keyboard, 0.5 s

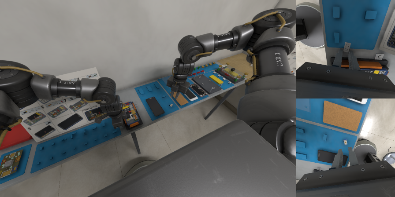R 162 459 405, 0 100 0, 80 0 -60, 19. L -161 553 261, 0 100 0, -27 0 96, 20. Base. Camera 563, 0 77 64, 100 0 0

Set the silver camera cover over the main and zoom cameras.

L> r16 w3 x7
